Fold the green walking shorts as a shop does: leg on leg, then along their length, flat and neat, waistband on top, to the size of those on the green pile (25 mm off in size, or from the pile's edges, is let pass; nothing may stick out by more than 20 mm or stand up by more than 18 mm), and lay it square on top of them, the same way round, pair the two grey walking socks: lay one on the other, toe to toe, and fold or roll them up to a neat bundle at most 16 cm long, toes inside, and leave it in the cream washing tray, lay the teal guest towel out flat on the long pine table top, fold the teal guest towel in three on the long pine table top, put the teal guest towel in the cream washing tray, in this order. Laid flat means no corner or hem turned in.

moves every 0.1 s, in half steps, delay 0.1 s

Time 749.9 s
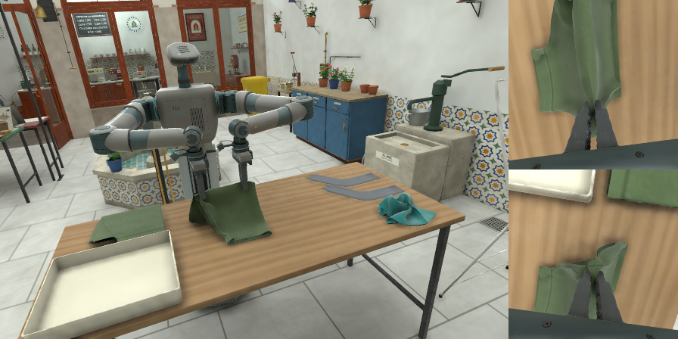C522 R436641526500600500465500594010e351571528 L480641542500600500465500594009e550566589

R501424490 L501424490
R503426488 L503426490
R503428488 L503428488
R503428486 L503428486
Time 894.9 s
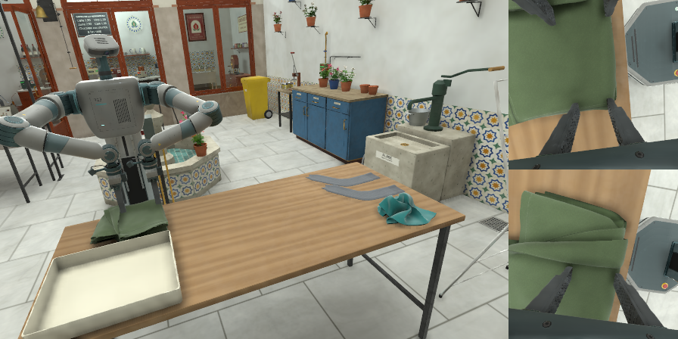C522 R336663551500600500464500593076e266557524 L373663565500600500464500593050e442570606

R498520502 L498520502
R498518502 L498520502
R500512502 L498516500
hold
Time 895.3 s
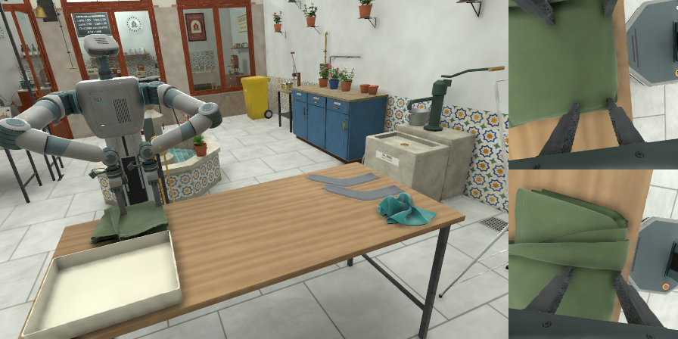C522 R336665551500600500464500593076e266560525 L373666565500600500464500593050e442572606

hold
hold
R498500500 L500502502
L500506502
R498502500 L500510502
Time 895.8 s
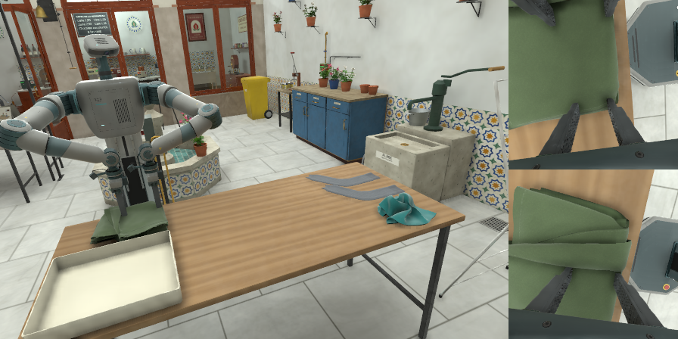C522 R337667552500600500464500593076e266560525 L373668565500600500464500593050e441573606

R498502502 L498512500
hold
L498506502
hold
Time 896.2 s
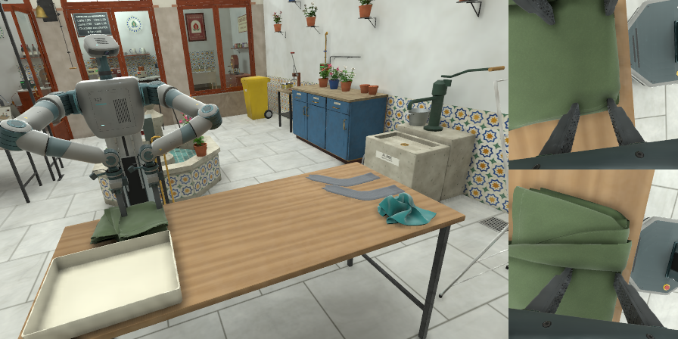C522 R336667551500600500464500593076e266561525 L373669565500600500464500593050e441574606

hold
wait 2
R492498497
R484498495
R479498492
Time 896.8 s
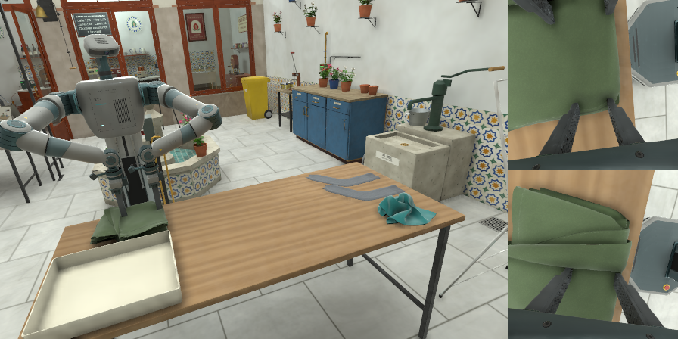C522 R336667551500600500464500593076e266561525 L373670565500600500464500593050e441574606

R474498494
R475500492
R475500492
R475500492e480490496
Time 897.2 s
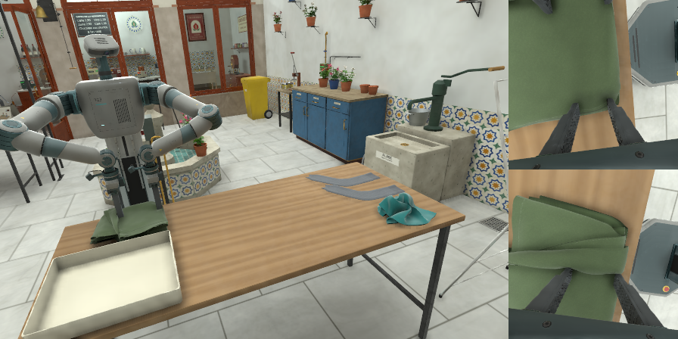C522 R333667550500600500464500593076e263560524 L373670565500600500464500593050e441574606

R475498492e478490496
R473498492
R473500492
R473500492
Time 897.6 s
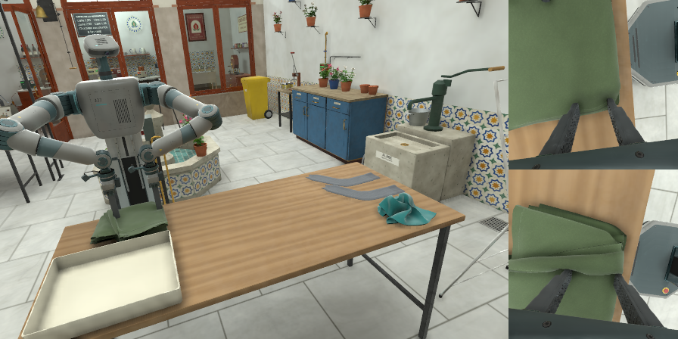C522 R329667549500600500465500594076e259559524 L373670565500600500464500593050e441574606

R475500492
R475498492
R476498494
R480498494
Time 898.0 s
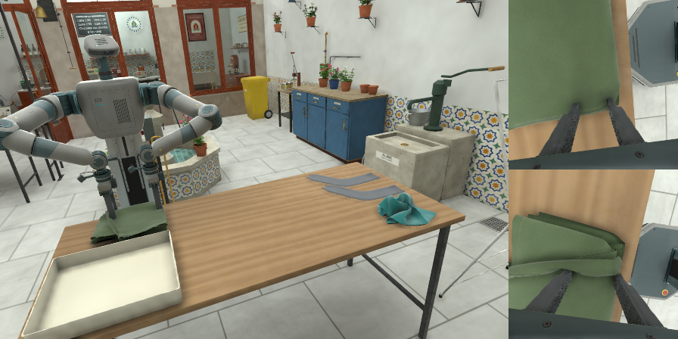C522 R326667547500600500465500594076e255559523 L373670565500600500464500593050e441574606

hold
hold
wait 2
R490500497
R482500494
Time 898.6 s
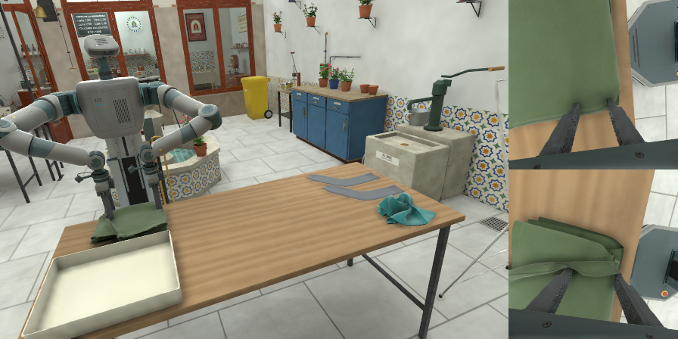C522 R323667547500600500465500594076e253558523 L373670565500600500464500593050e441574606

R477500492
R475500490
R473500490
R471500489
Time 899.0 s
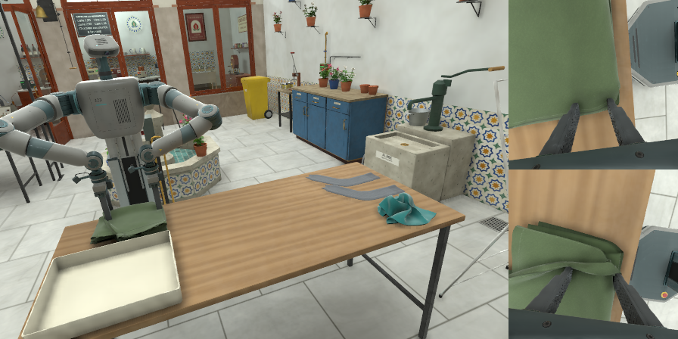C522 R321667546500600500465500593076e250558523 L373670565500600500464500593050e441574606

R473500492
R473500492
R473500490
R473500490
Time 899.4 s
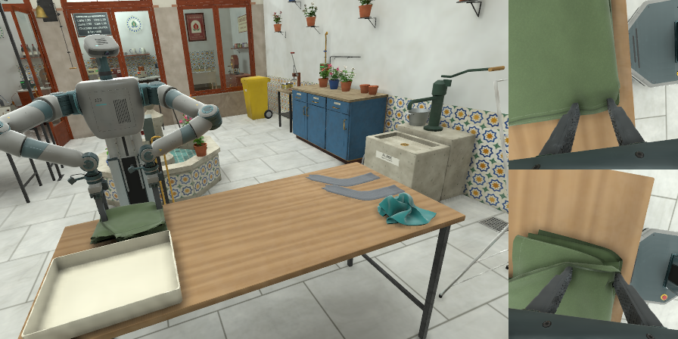C522 R317667544500600500464500593076e246558523 L373670565500600500464500593050e441574606

R473498490e480490500
R475498490
R482498494
hold
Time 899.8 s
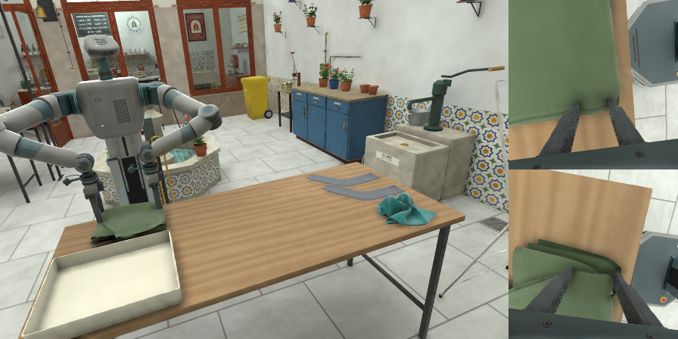C522 R313668542500600500464500593076e242557523 L373670565500600500464500593050e441574606

hold
hold
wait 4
R492488499 L500486502
R486478497 L500472502
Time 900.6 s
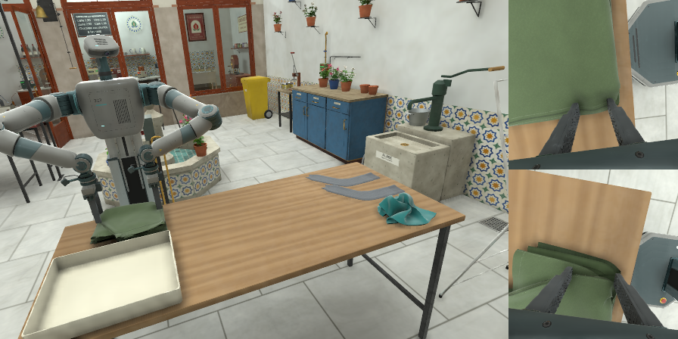C522 R311668541500600500464500593076e241556523 L373670565500600500464500593050e441574606

R482470494 L500458502
R479464492 L502452500e504466496
R472454479 L518444496
R461444462 L539438489
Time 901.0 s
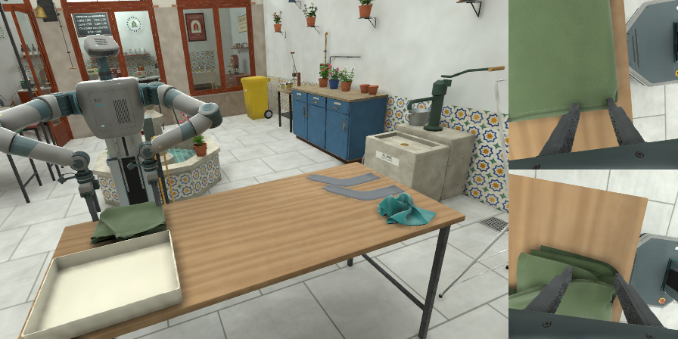C522 R309664540500600500464500593076e238554524 L373665565500600500464500593050e442571606

R454436448 L556434485
R451432443 L564432484
R451430441 L564430484
R453434446 L562432483
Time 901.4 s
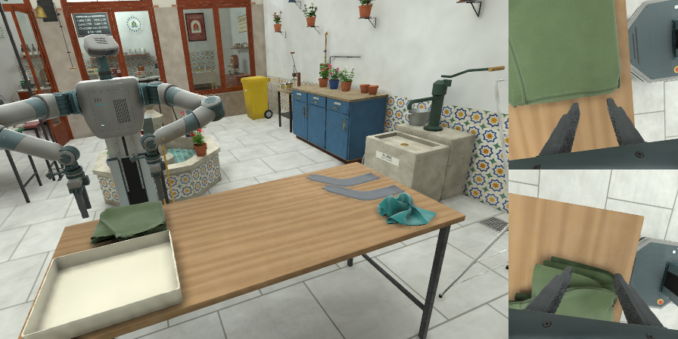C522 R303655533500600500464500593076e229547525 L380655563500600500464500593050e446564610

R463450461 L545450490
hold
hold
L502496500
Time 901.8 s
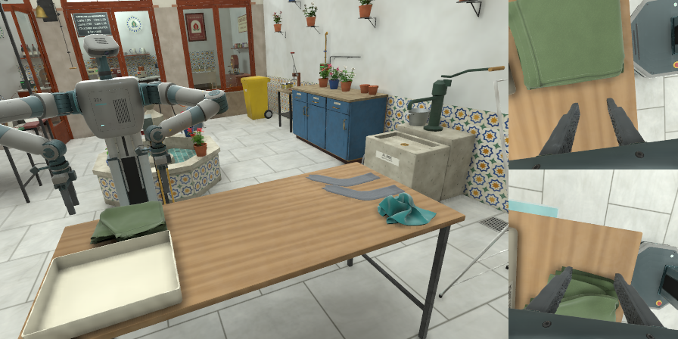C522 R297646526500600500464500593076e220541527 L388646561500600500464500593050e450558615

R500498500
hold
R501502508500500500484 L480502500500500500510
R504508518 L448512497
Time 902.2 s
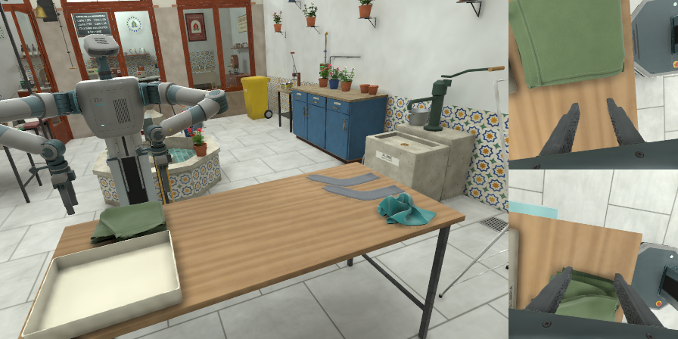C522 R296646526500600500464500593076e220541527 L388646560500600500464500593050e450558615

R509516531e521506494 L416520493
R511520535 L396526491
R511522537 L388526490e431528422
R513520539 L386528492e425526421
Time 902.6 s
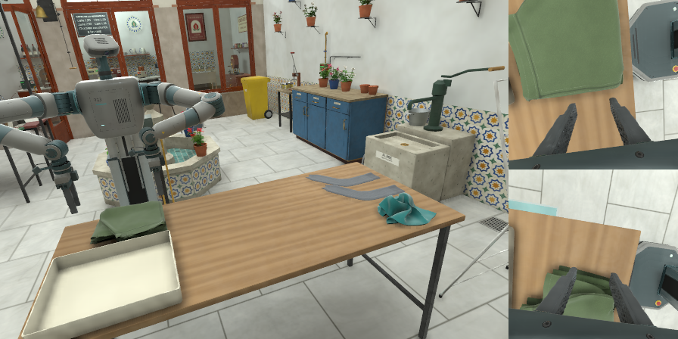C522 R297648528500600500464500593060e222542527 L380648560500600500464500593060e445560607

R512520541 L386526492
R513520539 L384526492
R513520539 L386526492
R513520539 L386526492
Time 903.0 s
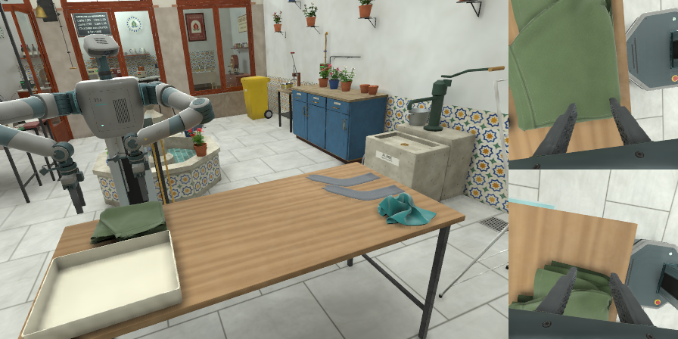C522 R299652535500600500464500593060e225544526 L360653558501600500464500593060e433565595

R513524535 L406532494
R514532525 L438540497
R513530515 L472544500
R509522509 L492542503
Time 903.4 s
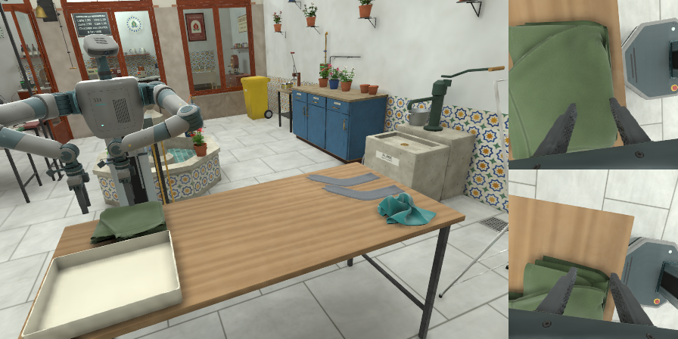C522 R301656540500600500464500593060e229548525 L345658556501600500464500593060e421570587

L500538502
L500534502
L500532504
L500532502
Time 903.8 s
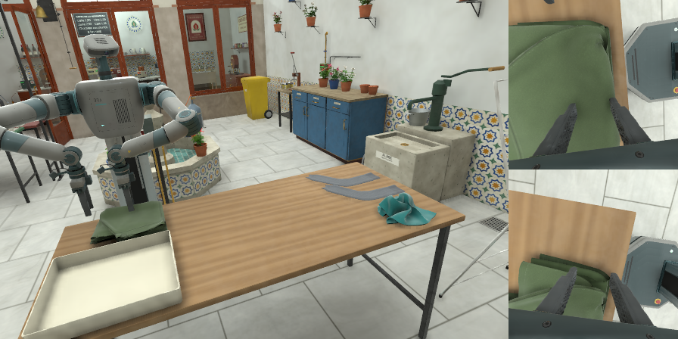C522 R303659541500600500464500593060e230550525 L344665556500600500464500593060e419575587

L502526502
hold
R504500502 L502502502
R506502503 L502486502e502486496
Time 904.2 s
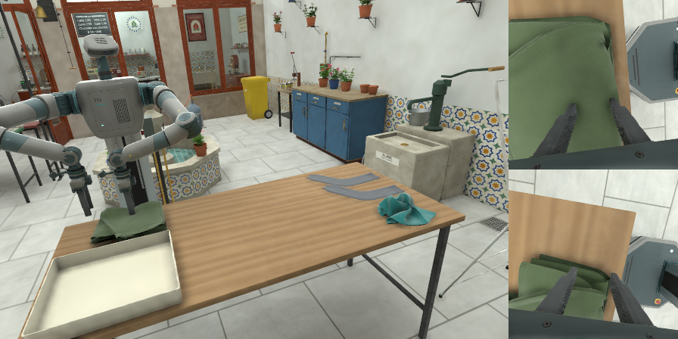C522 R302659541500600500464500593060e230550525 L344670556500600500464500593060e418578587

R508504505 L504476502
R510504505 L504468502
R510504505 L504466504
R511504507 L504464504
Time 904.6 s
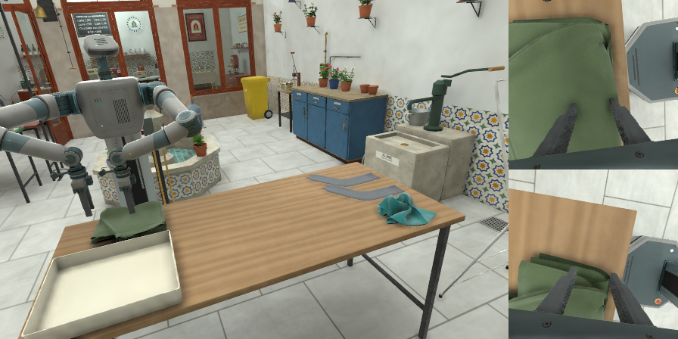C522 R303659541500600500464500593060e231551524 L344667556500600500464500593060e419575587

R517506510 L511470507
R531506515e539508495 L527480512
R543508518e551508492 L541490516
R550508521 L550496521
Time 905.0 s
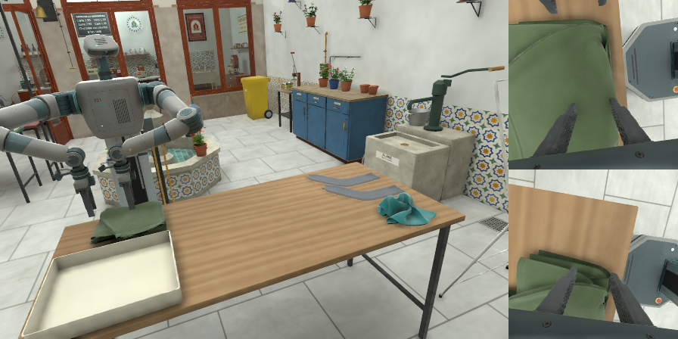C522 R306661542500600500464500593060e234552524 L345662557500600500464500593060e421572588

R544512520 L544504520
R531516513 L531512513
R515524507 L513522507
R504530504 L504530504
